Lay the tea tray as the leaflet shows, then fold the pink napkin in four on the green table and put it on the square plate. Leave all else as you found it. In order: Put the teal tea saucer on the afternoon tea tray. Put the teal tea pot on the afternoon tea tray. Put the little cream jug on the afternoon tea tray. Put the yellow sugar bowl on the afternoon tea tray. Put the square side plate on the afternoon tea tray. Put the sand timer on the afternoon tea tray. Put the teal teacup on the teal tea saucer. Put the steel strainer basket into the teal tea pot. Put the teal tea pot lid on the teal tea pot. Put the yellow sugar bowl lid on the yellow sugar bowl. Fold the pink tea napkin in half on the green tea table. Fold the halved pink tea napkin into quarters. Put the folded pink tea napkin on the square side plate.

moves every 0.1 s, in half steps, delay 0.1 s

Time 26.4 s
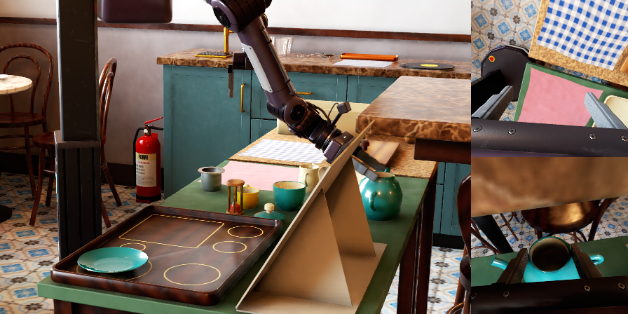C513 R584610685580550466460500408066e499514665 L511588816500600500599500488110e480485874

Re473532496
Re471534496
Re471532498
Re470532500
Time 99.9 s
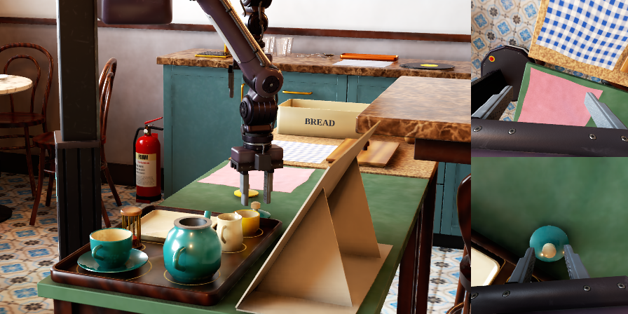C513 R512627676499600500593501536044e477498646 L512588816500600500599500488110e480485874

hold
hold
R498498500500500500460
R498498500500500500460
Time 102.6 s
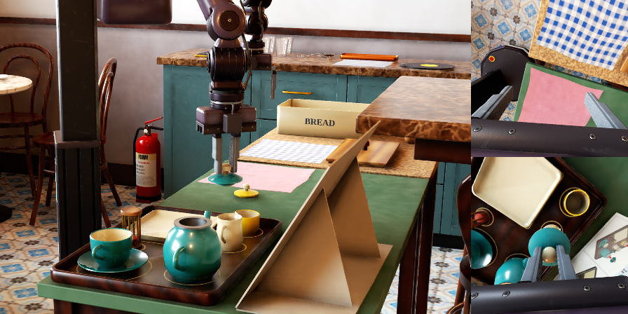C513 R494594624500600501593500536021e458461645 L511588816500600500599500488110e480485874

R464494398
R462500398
R462502400
R466506412
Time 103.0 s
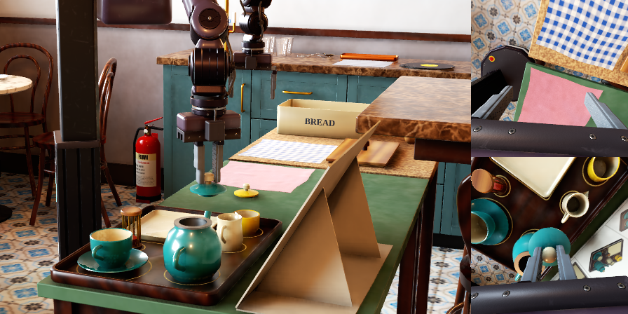C513 R485594601500600501593500536021e460463644 L511588816500600500599500488110e480485875

R472514427
R481524452
R488528473
R494526489
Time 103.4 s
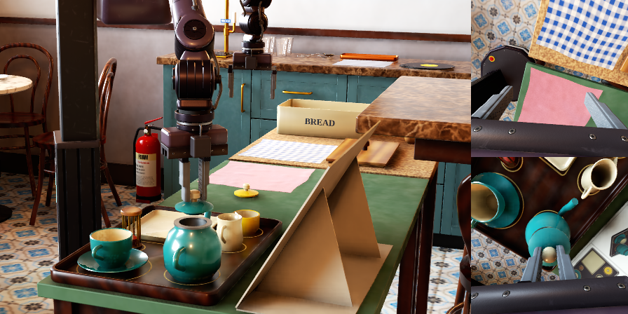C513 R481598586500600501593500536021e463473643 L511588816500600500599500488110e480485875

R498522498
R496518503
R496512503498500500513
R498506502
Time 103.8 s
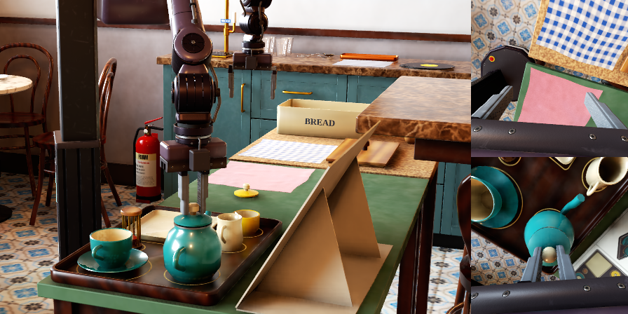C513 R480603585500600500593500536021e465479642 L512588816500600500599500488110e480485875

hold
hold
hold
hold
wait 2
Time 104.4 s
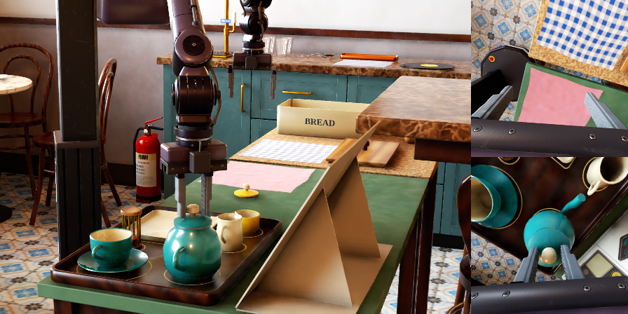C513 R480604585500600500593501536034e466480642 L511588816500600500599500488110e480485875

R494496503
hold
hold
hold
R498476500
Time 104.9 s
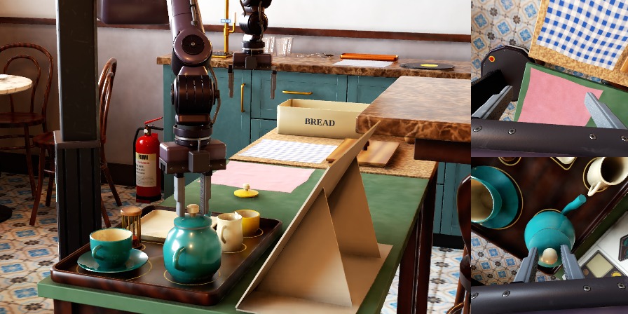C513 R480604586500600500593501536034e465479642 L511588816500600500599500488110e480485875

R499456504500500498506
R499450524
R503458552
R509472580e473450508
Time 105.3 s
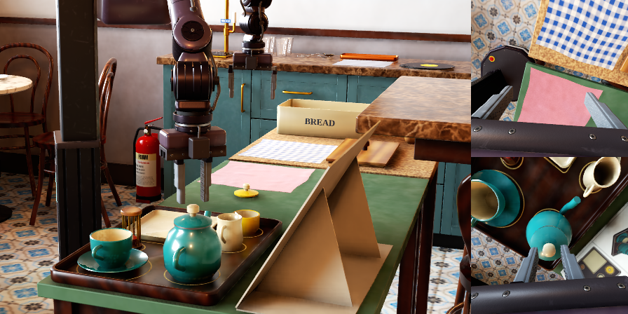C513 R480597588500600499593500536034e462472643 L512588816500600500599500488110e480485875

R513490599
R516504605
R514510605
R516516605
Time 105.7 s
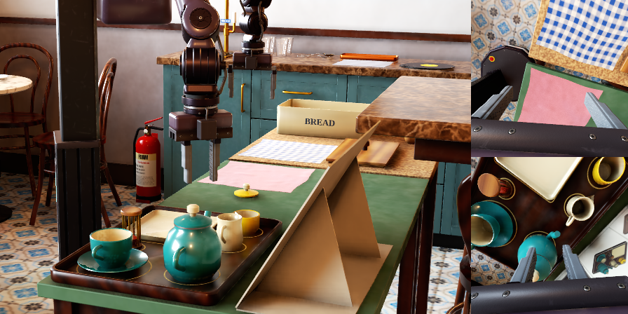C513 R483594608501600499593500536040e457461645 L511588816500600500599500488110e480485875

R516520605
R518522605
R518522605
R518522605
